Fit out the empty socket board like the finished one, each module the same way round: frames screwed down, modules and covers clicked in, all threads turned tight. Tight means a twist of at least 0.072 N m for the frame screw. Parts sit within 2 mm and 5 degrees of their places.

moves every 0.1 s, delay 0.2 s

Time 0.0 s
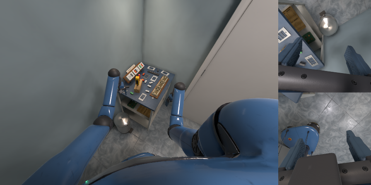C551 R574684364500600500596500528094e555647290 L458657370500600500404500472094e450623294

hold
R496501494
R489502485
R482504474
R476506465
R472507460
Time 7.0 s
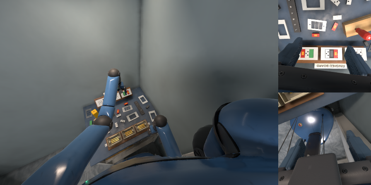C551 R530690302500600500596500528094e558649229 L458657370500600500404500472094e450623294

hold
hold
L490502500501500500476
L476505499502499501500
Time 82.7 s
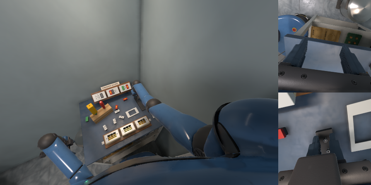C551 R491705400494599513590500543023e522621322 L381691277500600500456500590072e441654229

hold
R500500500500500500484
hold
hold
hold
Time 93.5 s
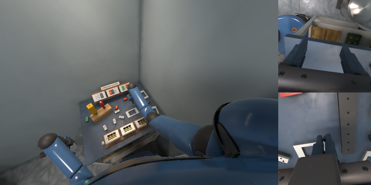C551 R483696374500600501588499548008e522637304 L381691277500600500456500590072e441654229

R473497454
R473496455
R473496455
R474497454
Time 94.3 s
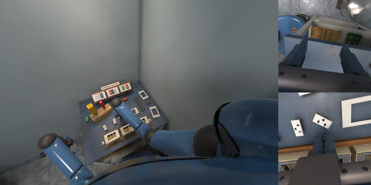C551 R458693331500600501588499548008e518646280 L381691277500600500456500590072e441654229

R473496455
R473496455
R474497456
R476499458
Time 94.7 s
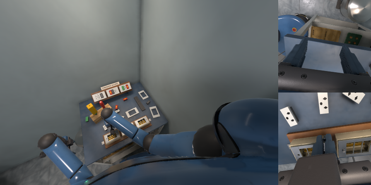C551 R447692314501600501588499548008e516646275 L381691277500600500456500590072e441654229

R482502468
R488504480
R494503490
R497501496
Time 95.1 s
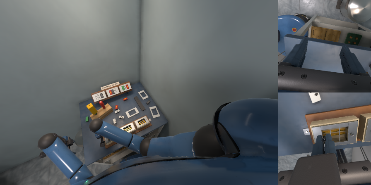C551 R437692296501600501588499548008e511645270 L381691277500600500456500590072e441654229

R499501499
hold
hold
hold
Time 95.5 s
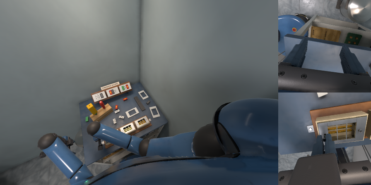C551 R435693293500600500588500548008e510645269 L381691277500600500456500590072e441654229

R501502500
R501504500
R500505500
R500504499
R500504499
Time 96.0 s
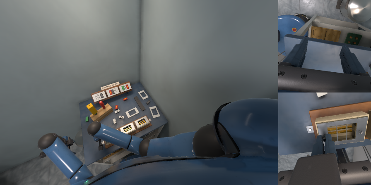C551 R435694294500600500588500548008e511645269 L381691277500600500456500590072e441654229

R500504500
R500504500
R500504500
hold
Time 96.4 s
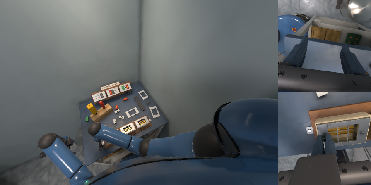C551 R435696293500600500588500548008e511645269 L381691277500600500456500590072e441654229

hold
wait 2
R500501500
R500503500500500500512
hold
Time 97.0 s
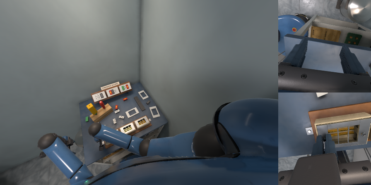C551 R435697293500600500588499548008e511645269 L381691277500600500456500590072e441654229

hold
hold
hold
R500498500
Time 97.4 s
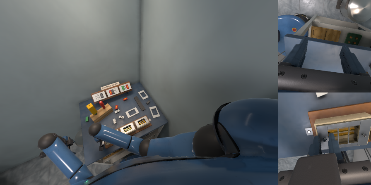C551 R435698293500600500588499548020e511645269 L381691277500600500456500590072e441654229

R500495500
hold
hold
hold
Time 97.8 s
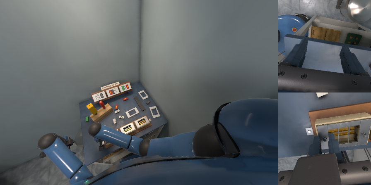C551 R435696293500600500588500548020e511645269 L381691277500600500456500590072e441654229

R500498500 L500498500
R501492500e501492500 L500491500e500492500
R500483500e501483500 L500483500e500483500
R500477500e500479500 L501477500e500479500
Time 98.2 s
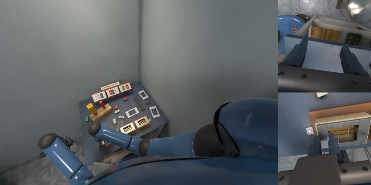C551 R435696293500600500588499548020e511645269 L381690277500600500456500590072e441654229

R501475499e500480500 L501475500e499480501
R500476500e500480500 L500476500e499480501
R500480500e500480500 L500480500e500480500
R500481500e501480500 L500481500e500480500
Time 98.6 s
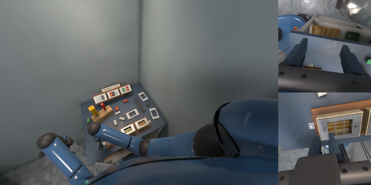C551 R435694293500600500588500548020e511645269 L381689277500600500456500590072e441654229

R500482500e501480500 L500482500e500480500
R500485500e501480500 L500485500e501480499
Re501487500 Le502487499
hold
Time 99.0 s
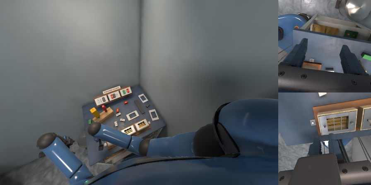C551 R435696293500600500588500548020e511645269 L381690277500600500456500590072e441654229

hold
hold
hold
R495493508501499501540
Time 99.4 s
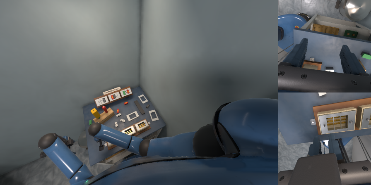C551 R435697293500600500588500548020e511645269 L381691277500600500456500590072e441654229

R489486517503497502540
R483480526504496503540
R479476533505495503540
R477475536505495503540
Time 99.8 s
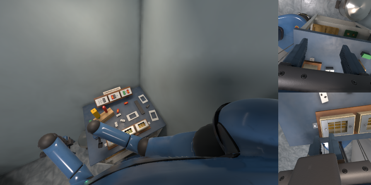C551 R431691300497600504586500551020e507643272 L381691277500600500456500590072e441654229

R476475537505495503531
R475476538505495504500
R475477539505495504500
R475480540506494504500
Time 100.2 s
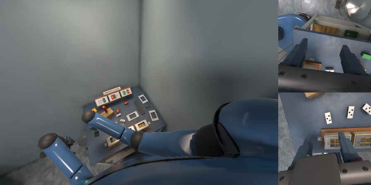C551 R420681317492599511582500558060e497636279 L381691277500600500456500590072e442654229

R474482540506494505500
R473487539506494506500
R475491538506493506500
R481496529506494505500
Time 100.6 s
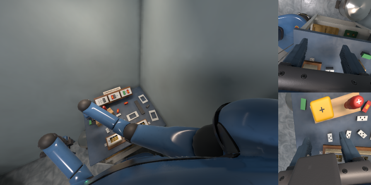C551 R409673335484597518576501565064e489626287 L381691277500600500456500590072e441654229

R487499519504496504500
R493500510502498502500
R497499504501499501500
hold
